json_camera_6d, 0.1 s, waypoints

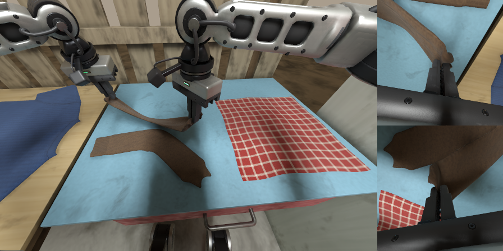R 15 -24 358, 0 69 72, -66 -54 52, 4. L -260 -102 431, -1 50 86, -99 8 -6, 3. Base. Head 3 46. Camera 505, 0 -70 -72
{"right": {"position": [0.015, -0.024, 0.358], "rotation": [-0.749, 0.479, -0.458, -0.662, -0.540, 0.520], "gripper": 0.004}, "left": {"position": [-0.260, -0.102, 0.431], "rotation": [0.102, 0.861, -0.499, -0.995, 0.083, -0.060], "gripper": 0.003}, "base": [0.000, 0.000, 0.000], "head": [0.053, 0.801]}

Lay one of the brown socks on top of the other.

{"right": {"position": [0.020, -0.009, 0.346], "rotation": [-0.726, 0.496, -0.476, -0.688, -0.522, 0.504], "gripper": 0.006}, "left": {"position": [-0.259, -0.079, 0.412], "rotation": [0.150, 0.819, -0.555, -0.989, 0.116, -0.096], "gripper": 0.000}, "base": [0.000, 0.000, 0.000], "head": [0.052, 0.801]}
